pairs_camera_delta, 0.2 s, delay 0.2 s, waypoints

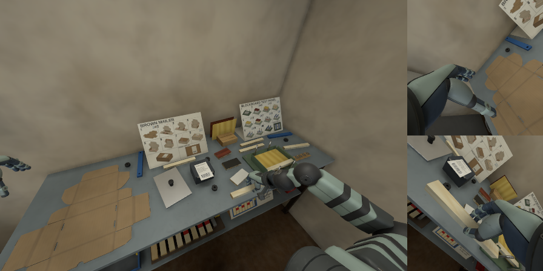R 226 242 638, -1 80 60, -39 -56 74, 19, tips 13 23 104, 21 55 106, 5 55 105, -8 36 47. L -574 135 415, 0 80 60, 38 56 -74, 81, tips 13 10 103, 18 -89 104, 3 -89 105, -11 -90 102. Base. Head -22 37. Camera 717, 0 -80 -60

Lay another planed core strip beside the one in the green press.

R: position x=+92 y=-11 z=-8 rotation rx=+0.5 ry=-0.1 rz=-1.6 grip=-15 thumb thumb_x=+2 thumb_y=+22 thumb_z=-7 index index_x=-2 index_y=-9 index_z=-3 middle middle_x=+0 middle_y=-11 middle_z=-4 ring ring_x=+0 ring_y=-1 ring_z=+1 | L: position x=+1 y=+0 z=+0 rotation rx=+0.1 ry=+0.0 rz=+0.0 | base forward=+0 left=+0 turn_left=+0.0
